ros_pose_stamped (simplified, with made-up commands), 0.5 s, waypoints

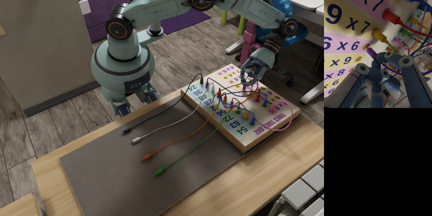R 455 286 92, 8 -74 -67, 6 -66 75, 14, tips 0 28 101, 8 1 143, -9 1 144. Base. Camera 948 -386 780, -61 34 -72, 54 84 -7
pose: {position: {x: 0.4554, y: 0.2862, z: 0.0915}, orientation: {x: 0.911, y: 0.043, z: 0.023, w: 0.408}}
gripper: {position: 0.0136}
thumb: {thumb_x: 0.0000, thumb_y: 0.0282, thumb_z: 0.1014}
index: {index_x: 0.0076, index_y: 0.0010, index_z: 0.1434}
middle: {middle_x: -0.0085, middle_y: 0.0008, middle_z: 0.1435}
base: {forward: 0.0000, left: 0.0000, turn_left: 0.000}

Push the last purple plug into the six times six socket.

pose: {position: {x: 0.4555, y: 0.2891, z: 0.0764}, orientation: {x: 0.910, y: 0.041, z: 0.027, w: 0.412}}
gripper: {position: 0.0000}
thumb: {thumb_x: 0.0000, thumb_y: 0.0281, thumb_z: 0.1025}
index: {index_x: -0.0041, index_y: -0.0002, index_z: 0.1373}
middle: {middle_x: 0.0035, middle_y: -0.0012, middle_z: 0.1367}
base: {forward: 0.0002, left: -0.0006, turn_left: 0.000}
